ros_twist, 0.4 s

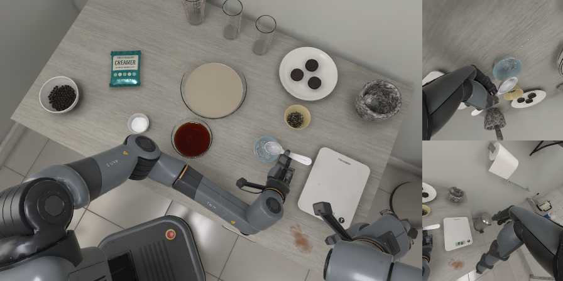R 619 3 406, 0 0 -100, 100 0 0, 96, tips 17 -13 122, 29 106 123, 6 107 125, -18 107 121. L 623 219 96, 72 69 -6, -7 15 99, 0, tips 17 -40 123, 24 -56 124, 6 -54 123, -14 -43 57. Camera 364 108 1053, 6 23 -97, 95 -32 -1

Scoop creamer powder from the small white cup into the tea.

right_twist: {linear: {x: 0.000, y: 0.000, z: 0.000}, angular: {x: 0.00, y: 0.00, z: 0.00}}
right_gripper: {position: 0.096}
right_thumb: {thumb_x: 0.000, thumb_y: 0.000, thumb_z: 0.000}
right_index: {index_x: 0.000, index_y: 0.000, index_z: 0.000}
right_middle: {middle_x: 0.000, middle_y: 0.000, middle_z: 0.000}
right_ring: {ring_x: 0.000, ring_y: 0.000, ring_z: 0.000}
left_twist: {linear: {x: -0.019, y: 0.005, z: 0.014}, angular: {x: 0.00, y: 0.00, z: -0.05}}
left_gripper: {position: 0.000}
left_thumb: {thumb_x: 0.000, thumb_y: 0.000, thumb_z: 0.000}
left_index: {index_x: 0.000, index_y: 0.000, index_z: 0.000}
left_middle: {middle_x: 0.000, middle_y: 0.000, middle_z: 0.000}
left_ring: {ring_x: 0.000, ring_y: 0.000, ring_z: 0.000}
